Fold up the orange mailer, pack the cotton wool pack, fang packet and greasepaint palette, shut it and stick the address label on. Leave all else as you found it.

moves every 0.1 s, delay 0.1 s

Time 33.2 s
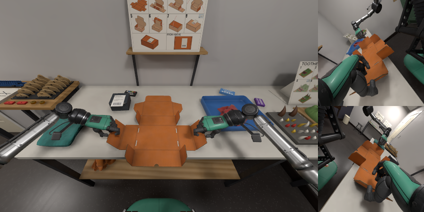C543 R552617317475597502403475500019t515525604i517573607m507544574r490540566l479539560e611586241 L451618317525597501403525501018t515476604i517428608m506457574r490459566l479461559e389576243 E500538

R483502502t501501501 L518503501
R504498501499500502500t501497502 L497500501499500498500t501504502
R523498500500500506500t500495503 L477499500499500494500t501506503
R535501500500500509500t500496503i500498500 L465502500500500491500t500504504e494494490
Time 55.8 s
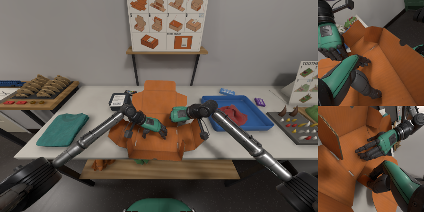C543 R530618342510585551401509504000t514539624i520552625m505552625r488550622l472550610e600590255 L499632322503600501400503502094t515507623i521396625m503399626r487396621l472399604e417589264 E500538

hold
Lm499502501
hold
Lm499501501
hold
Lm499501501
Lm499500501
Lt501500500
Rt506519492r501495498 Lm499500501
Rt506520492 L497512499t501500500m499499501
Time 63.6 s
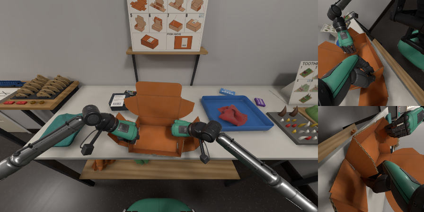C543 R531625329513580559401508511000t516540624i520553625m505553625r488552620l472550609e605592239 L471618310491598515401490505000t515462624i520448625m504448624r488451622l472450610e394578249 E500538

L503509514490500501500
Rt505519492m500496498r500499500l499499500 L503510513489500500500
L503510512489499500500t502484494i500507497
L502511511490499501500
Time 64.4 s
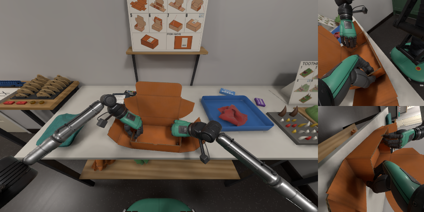C543 R531625329513580559401508511000t516540624i520553625m504553624r488552621l471550609e605592239 L473623318489599487401490508000t515463624i521450624m504449624r487450622l472450610e406582263 E500538

Rm500497499l501499500
hold
R501505500500501500500
R501506500505502499500
R501507499510502498500
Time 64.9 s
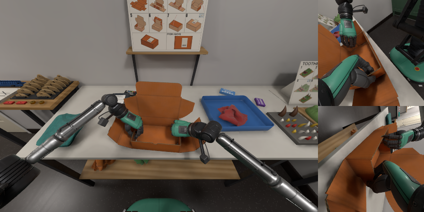C543 R531625329514579560401508512000t516540624i520553625m504553625r488552621l472550610e605592238 L473623318489599487401490508000t515463624i521450624m504449624r486450622l472450610e406582263 E500538

R501507499513503498500
R501507499513503498500
R501507499514503497500
R501507499514503497500
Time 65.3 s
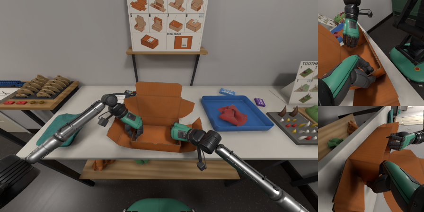C543 R531625329518565574402508517000t515540624i520552625m504553625r488553621l472550610e603595229 L473623318489599487401490508000t515463624i521450624m504449624r486450622l472450610e406582264 E500538

R501507499514503498500
R500507500513503498500 L500504499t502487496i499503499m500501499
R501506500509502498500 L500502499t501496499i500501500m500501500r501502499
L500496499t500501500i500499500m500499500r500499500l500499500
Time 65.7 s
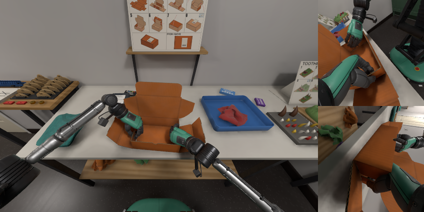C543 R530625328522549584403506522000t516540624i520552625m504553625r487553621l472549609e599598221 L473623318489598487401490508000t515463624i521449625m504449624r486450622l472450610e406582264 E500538

Rt504518493r501497499l500501500 L500480498502500500500t500501500m500498500r500498500l500498500
L499462497505500499500t500499500i500501500m500500499r499500500l500499500
L491453501506501495500t500499500i500500499m500499500r500499500
L482453508506501492500t500502500i500497500m500497501r500497500l500497500
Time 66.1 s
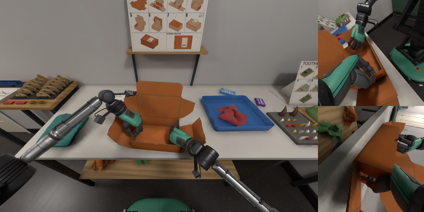C543 R531625328523549584403507522000t516540624i520552625m504553625r488553621l472550609e599598220 L473612317490599492401491508001t515464624i521448625m504448624r486449622l472448609e402578263 E500538

L470460515505501488500t500508500i500488500m500489501r500486500l500488500
L461469519504501484500t500514500i500483501m500485501r500483500l500482500
L453485518502501485500t500511500i500485501m500486501r501488499l500486500
L448499515500500487500r501491500l500491500
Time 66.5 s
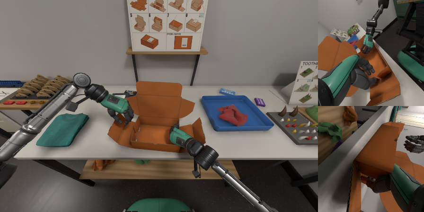C543 R531625328523549584403507522000t516539624i520552625m504553625r488553621l472550609e599598220 L460596324509600499401509510023t515473624i521435625m504435625r486434622l472435610e396574259 E500538

L445508512499500488500m500496500l501494500
Rm500495497r500498499l501499500 L448514510499500489500t500499500i499500500m500499500r500498500l501497500
L465527507499500490500t500501500i500499500m500499500r500499500l500497500
L484541504498500491500m500499500e505509498
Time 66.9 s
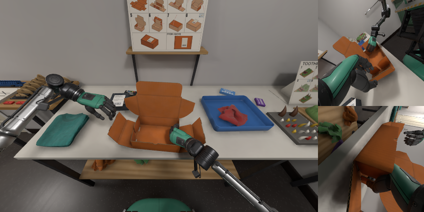C543 R531625328523549584403507522000t516539624i520552625m504553625r488553621l473550609e599598221 L439600329527596498404527509032t515477624i521430625m504430625r487429622l473428610e394574255 E500538

L500544502499500493500
L508539500499500496500
L508523500500500498500
L503508500
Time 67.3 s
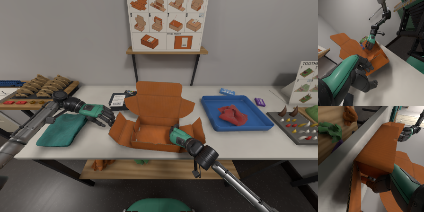C543 R531625328523549584403507522000t516539624i520552625m504553625r488553621l473549609e599598220 L439617329536593496407537509034t515478624i521429626m504429625r487428622l472426610e397579254 E500538

hold
hold
Rt504523490i500487495r500497499 L512501500500500495500t500502500i500497500m500497500r500497500l500498500
Rt506535480i499480490m501491495r500496498 L524501500500499490500
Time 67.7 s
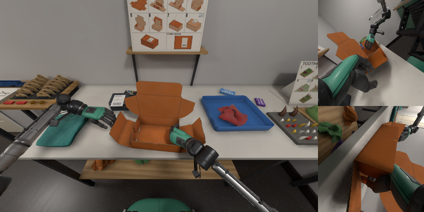C543 R531625328523549584403507522000t516539624i520552625m504553625r488553621l473549609e599598220 L439617329537593497408537509034t515478624i521429626m504429625r487428622l472426610e398580254 E500538

Rt507539476i498478488m501490494r501495498 L527500501501499489500t500505500i500495500m500494500r500495500l500495500
Rt507540476i497477488m501489494l500498499 L524498501502499491500t501502500i500498500m500497500r500498500l500498500
Rr501495498 L522497501503498493500t501504500i500497500m500495500r500497500l500496499
Rm501489494 L521496502503497493500m500496500
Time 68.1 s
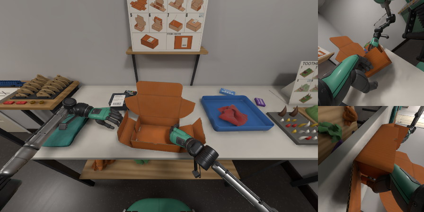C543 R531625328523549584403507522000t516541624i521552625m504553624r488552621l473548609e599598220 L451617329551586499414550509042t515481624i521424626m504424625r487424622l472422610e402585253 E500538

L521496502503497491500t500503500i500497500m500495500r500497500
L522497502503497489500t500502500m500499500l500498500
L523498502504496488500t500502500i500496500r500498500
L525498502504495488500
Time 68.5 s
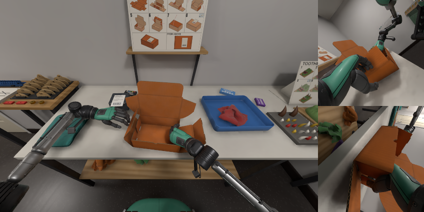C543 R531625328523549584403507522000t516541623i521553626m505553625r488552621l473547608e599598221 L460615330562578506422562507048t515484624i521423625m504420625r487421622l472419609e406590250 E500538

Rt506538477i497475487m500488494l500501500 L526498501504495490500
L525498501504496492500i499498500e509510492
L522500501504496497500
Rm502490495 L519501501504497503500t500501500i500498500r501499500l501499500
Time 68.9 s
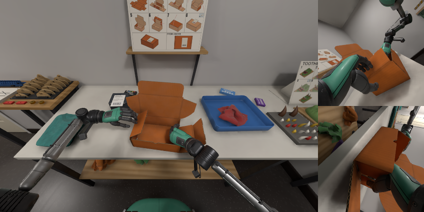C543 R531625328523549584403507522000t516541624i522553626m502552625r488551621l473548608e599598221 L471613331571568515430571506050t515485624i521420625m504420625r487420622l472418609e410594247 E500538

L516503501504498512500
L513503501503499518500t500499500i500501500m500501500r500501500l500501500
L510504501503499521500t500495500i500503500
L507506501503499522500t500488499i500506500m500503500r500502500l500502500
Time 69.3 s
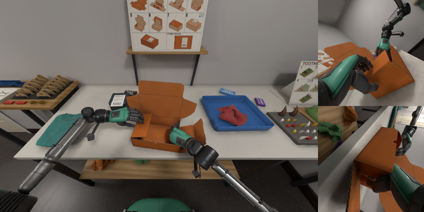C543 R531625328523549584403507522000t516541624i522553626m503552625r488551621l473548608e599598221 L477615331557580520418557508050t515486624i521419625m504421625r488420622l472418609e407592248 E500538

L506506500504499521500t501488498i500506499m500503499r500505500l500505500
L505507500504499520500t500496500i500503500m500501500l500504500
L503509499506500517500t500497500i500504500m500503500r500507500l500506500
L501510499508501514500t500497500
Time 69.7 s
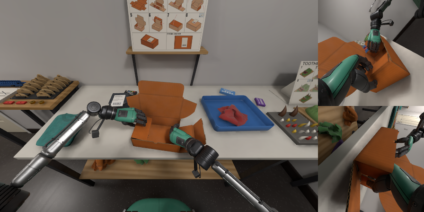C543 R531625328523549584403507522000t516541624i522553626m503552625r488551621l473548608e599598221 L478618331530592526405529509039t515477624i521424625m504423625r487425622l472423609e404588251 E500538

L499510499509502511500t501496499i500504500m500503500l500504500
Rt503530485i498481491m502492496r500497499 L498509499509503507500t501496499i500503500m500503500r500503500l500503500
Rt501511496i499493497m501497498r500499500 L496510500508503500500i500503500l500503500
Rt500499500i501500500m500501500r500501500 L494510500508503495500t500497500i500503500m500502500r500502500
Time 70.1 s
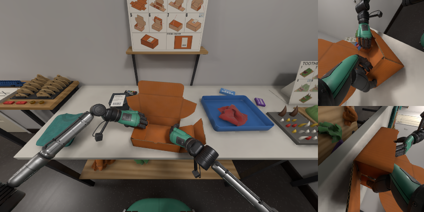C543 R531625328523549584403507522000t516541624i520553626m503552625r488552621l473548608e599598221 L477622331519591538402514515032t515474623i520427625m504427625r488430622l472428609e402587249 E500538

Rt501499500i501501500m499501500r500501500l500502500 L493509500507503493500t500497500i500503500m500502500l500502500
Rt501499500i500502500m499502500r500502500l500503500 L494509500506503493500t500497500i500504500m500502500r500502500l500502500
Rt501499500i500503500m499502500r500503500l500503500 L494508501505503494500t500496499i501505499m500502499r500502500l500502500
Rt500495500i500507500m500507500r500507500l499507500 L494508501505503495500t500495499i501507499m500503499r500502500l500502500
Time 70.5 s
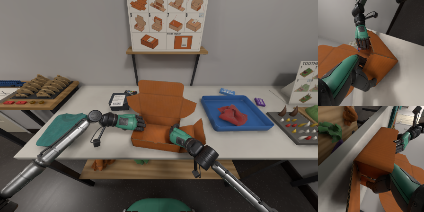C543 R531625328523549584403507523002t516538624i521555626m502554625r488553621l473550608e599598220 L475625331530584545405522521027t516470623i520427625m504429625r488432622l472430609e401589243 E500538

R501503501t499488500i500511500m501511500r500512500l499515501 L494508501505501498500t500495499i500508499m500504499r500502499
R501498501500500499500t499495500i500502500m501502500r500503500l499507501 L494508501505499500500t500495499i500508499r500503499
R501485503489500501500t499492500i500503500m501504500r500505500l500509501 L495508501503499502500t500496499i500508499m500504500l500501500
R501472503477500503500t500489499i500506499m501507500r500508500l500510500 L497507501501499502500t501494499i500508499m500504500l500502500
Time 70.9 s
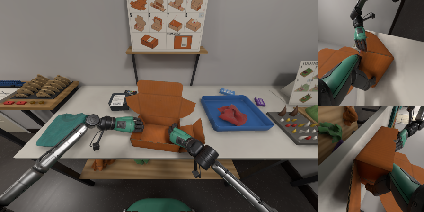C543 R531624328523552582403508523017t515530624i522562626m503561625r488561621l472561609e600597224 L474627331533580551406523524021t515466622i521429625m504431624r487433621l472432609e401590241 E500538

R502466501470499504500t500493500m501509500l501510500 L499510501500499503500t501493498i500509498m500504499
R504466499468499504500t500502500i500502500m501502500r500502500l501503500e501489549 L499512500499498503500t502492498i500510498m500505499
R508465496469498507500t500500501i500504500m500504500r500504500l501504500e498490541 L500512500499497504500t502491497m501505499r500502500l501502500
R512465494470497510500t500498500i500504500m500504500r500504500l500505500 L500514500500496505500t503490497
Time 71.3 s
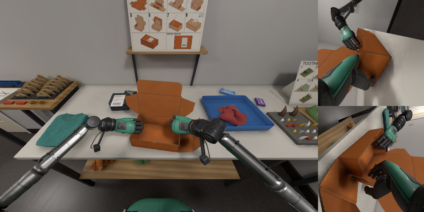C543 R532611327518582554402510518029t515524624i522568625m504568625r488568621l473570609e603592244 L474629331529581552404520522015t514464622i520433625m504433624r487434621l472434609e401590241 E500538

R518467491470497513500l500505500 L502515500500496507500t503490497i500508498m500504499r500502500
R523468490471497514500t500499500i499500500m500501500r500501500l500501500 L503515499501496508500t503490497i500507498m500504499r500502500l500501500e498498500
R529474491474496514500t500501500m500499500r500499500l500499500 L504516499502495508500t503489496i500506498m500504499l500502500
R535482493479497514500i500499500 L504516500502495508500t503487496i500506499r500502499
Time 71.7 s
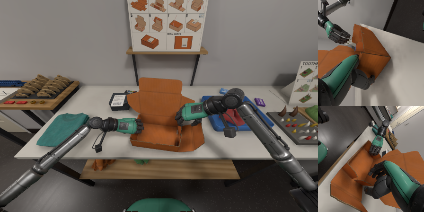C543 R539597321499599517401497511035t515521624i521571625m504572625r488573621l473575609e605587251 L473630331517583553402510516006t514460621i520440623m504438623r487437621l473436609e400589242 E500538

R542494496487498513500 L502511501502496507500t503487495i500507498m500503499r500502499l500502500
R548504499495499511500e510500478 L501511501502497505500t503486494i500507498m500504499
R551510501499500511500e508502476 L500511501502498503500t504484494i500508498l500502500
R547516502500500511500i500501500 Lt504483493i500508498m500505499l500501500
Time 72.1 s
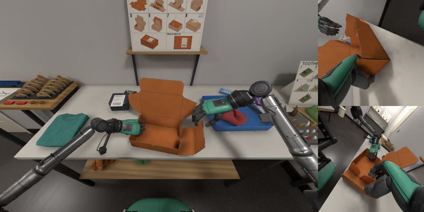C543 R557596318480598503402480510034t515522624i521571625m504571625r488572621l473574609e609587244 L474631332506583555401501510005t514460621i521441623m504439623r487437621l473437609e400589242 E500538

R530529502500500509500 Lt504482492i500509497l500502500
R510540503500500508500 Lt504480491i499510496m500506498
R496542503500500506500 Lt504479490i499511496r501502500
R492536503500500504500 Lt505478490m500506498l500503499
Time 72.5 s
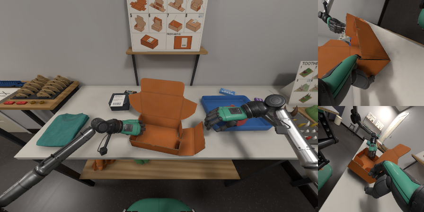C543 R566609318466594503406466509034t515522624i521572625m504571625r488572621l473574609e607591238 L474631331506583555401501510004t513460621i520442623m504439624r487437621l472437609e400589242 E500538

R494522502500500502500m500501500 Lt505477489i500512496m501507498r500503499
Lt505476489
Lt505478490i500511496r500503499l501502500
Lt505480491i500510497m500505498
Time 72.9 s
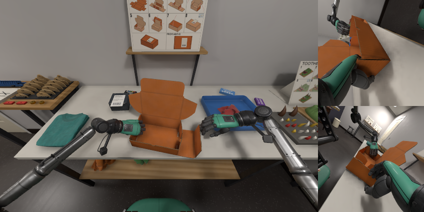C543 R565616319463593504407463509034t515522624i521572625m504571625r488572621l473574609e605592237 L474631331506583555401500510004t513460621i521442623m505440624r487438621l472438609e400589242 E500538

R498502501500501500500t500499500m500502501r500501500l500501500 Lt504483493i500508497r500502500
R494506498500505501500 L498509501t504485494i500507498m500504499
R490510495500508502500t500498500i500502500m500504501r500502500l500502500 L498507501t503486495i500506498
R487509494501508503500 Lt503487495m500503499
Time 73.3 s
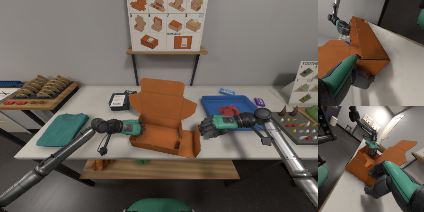C543 R562618317462592506409462515036t515521624i521572625m504572626r488573621l472575609e604594232 L474631331506583555401500510005t514460622i521442624m504440624r487438621l473438609e400589242 E500538

R484506496502505504500t500497500i500503500m500505500r500503500l500503500 Lt503487496i499505499
R481503498502503504500l500502500 Lt503488496
R480499500503502504500t500497500i500502500m500504500r500503500l500503500
R481496502504502505500i500502500 L498507502i500505498
